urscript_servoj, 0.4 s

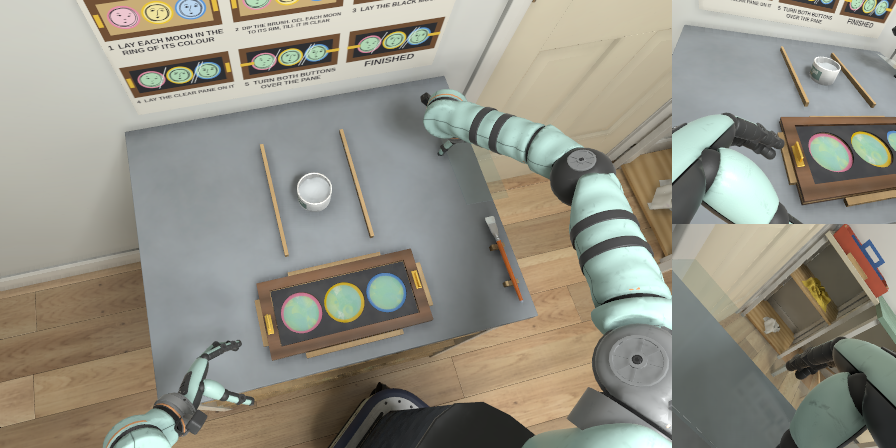R joints 53 66 -74 52 100 -102 160, 424 -613 5, -5 2 -100, -59 -81 1, 81, tips 13 -19 99, 17 92 103, 3 94 103. L joints 43 37 -35 88 113 -77 47, 471 60 112, -56 -58 -59, -81 52 27, 81, tips 13 10 103, 18 -89 104, 3 -89 106. Torso joints 268. Base. Camera 348 51 980, 18 -32 -93, -78 -62 6
servoj([0.9327, 1.1596, -1.2930, 0.9058, 1.7384, -1.7854, 2.7964]) # right
rq_move(0) # right
set_thumb([0.013, -0.019, 0.099]) # right
set_index([0.017, 0.092, 0.103]) # right
set_middle([0.003, 0.094, 0.103]) # right
servoj([0.7563, 0.6510, -0.6049, 1.5289, 1.9739, -1.3494, 0.8144]) # left
rq_move(0) # left
set_thumb([0.013, 0.010, 0.103]) # left
set_index([0.018, -0.089, 0.104]) # left
set_middle([0.003, -0.089, 0.106]) # left
set_torso([0.268])
set_base([0.000, 0.000, 0.0000])

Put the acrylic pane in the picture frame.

servoj([0.9322, 1.1564, -1.2938, 0.9015, 1.7364, -1.7838, 2.7943]) # right
rq_move(1) # right
set_thumb([0.013, -0.018, 0.099]) # right
set_index([0.017, 0.091, 0.104]) # right
set_middle([0.003, 0.095, 0.102]) # right
set_middle([0.003, -0.089, 0.105]) # left
